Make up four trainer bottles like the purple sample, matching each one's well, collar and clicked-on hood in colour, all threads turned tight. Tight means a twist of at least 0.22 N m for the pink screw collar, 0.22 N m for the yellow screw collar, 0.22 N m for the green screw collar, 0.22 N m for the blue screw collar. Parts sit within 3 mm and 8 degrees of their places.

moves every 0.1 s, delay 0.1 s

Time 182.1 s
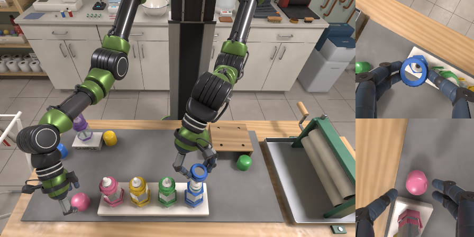C549 R418661302500600500463500593059t500462645i512538646m488538646e439602401 L514631311521594472409508458041t500529644i512471646m488471646e548610409

L500529497
L502518500
hold
hold
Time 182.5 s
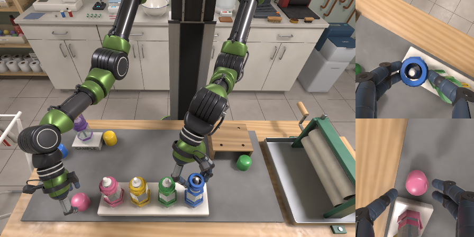C549 R418661302500600500463500593059t500462645i512538646m488538646e439602401 L513640309520594472410507458041t500529644i512471646m488471646e548610410

hold
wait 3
R502498502
L502499502
R503498502
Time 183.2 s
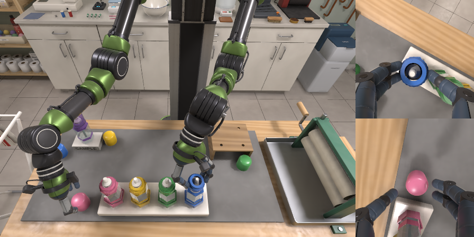C549 R418661302500600500463500593059t500462645i512538646m488538646e439602401 L513640309520594472410507458041t500529644i512471646m488471646e549610410

hold
hold
hold
hold
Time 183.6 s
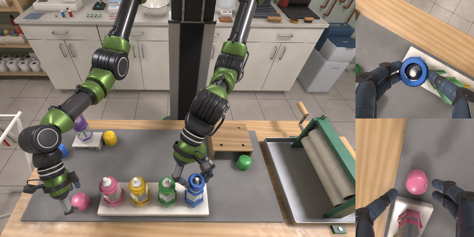C549 R419661302500600500463500593059t500462645i512538646m488538646e439603401 L513640309520594472410507458041t500529644i512471646m488471646e549611410

hold
L501500500
L501501499
L500502499
L500503500
L501504501
L501505502
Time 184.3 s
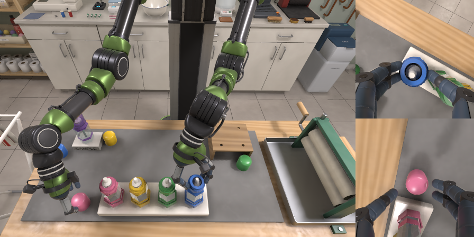C549 R419661302500600500463500593059t500462645i512538646m488538646e439603401 L513641308520594472410507458041t500529644i512471646m488471646e549610410

L501507502i500519494m500520494
L501508502
L501506501
L501505501
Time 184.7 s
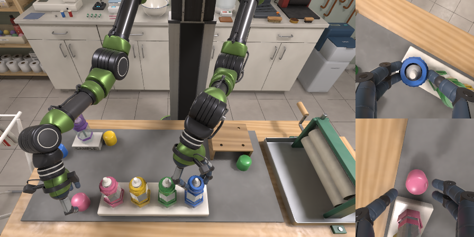C549 R419661302500600500463500593059t500462645i512538646m488538646e439603401 L513643308520594472410507458040t500529644i512471646m488471646e549611410

hold
hold
hold
hold
